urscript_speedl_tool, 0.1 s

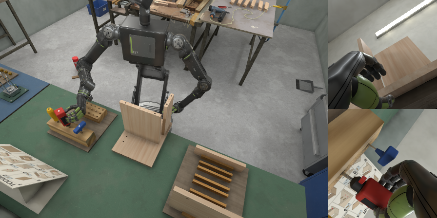R -472 808 584, -72 10 -69, 70 13 -71, 38, tips 8 16 124, 21 70 126, 4 69 125, -12 67 122, -27 66 109. L 54 973 748, -54 1 -84, 2 100 0, 42, tips 15 -18 124, 21 -75 125, 4 -75 125, -13 -76 121, -28 -78 110. Base. Camera 1778, 4 77 64, 100 -6 0

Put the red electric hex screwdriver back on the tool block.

speedl(in_tool([0.000, 0.000, 0.000, 0.00, 0.00, 0.00]), a=5) # right
rq_move(157) # right
set_thumb([0.000, -0.062, 0.000]) # right
set_index([0.000, 0.030, -0.001]) # right
set_middle([-0.001, 0.030, -0.001]) # right
set_ring([-0.001, 0.020, 0.000]) # right
set_little([0.000, 0.011, 0.000]) # right
speedl(in_tool([0.000, 0.000, 0.000, 0.00, 0.00, 0.00]), a=5) # left
rq_move(145) # left
set_thumb([0.000, 0.000, 0.000]) # left
set_index([0.000, 0.000, 0.000]) # left
set_middle([0.000, 0.000, 0.000]) # left
set_ring([0.000, 0.000, 0.000]) # left
set_little([0.000, 0.000, 0.000]) # left
set_base([0.000, 0.000, 0.00])
